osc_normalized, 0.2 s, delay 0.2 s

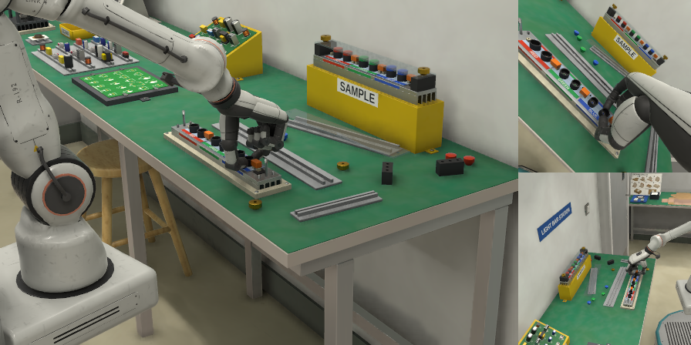R 485 -45 29, 5 1 -100, 100 3 5, 7, tips 25 46 154, 26 84 156, 9 64 89, -14 60 79, -31 59 72. Base. Camera -604 -1176 688, 64 66 -39, 71 -71 -3

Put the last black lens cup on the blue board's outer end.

[0.000, 0.000, 0.000, 0.000, 0.000, 0.000, 0.82, -0.001, -0.029, 0.001, -0.001, 0.021, 0.001, 0.000, 0.000, 0.000, 0.002, -0.007, 0.001, 0.000, 0.000, 0.000, 0.000, 0.000, 0.000]
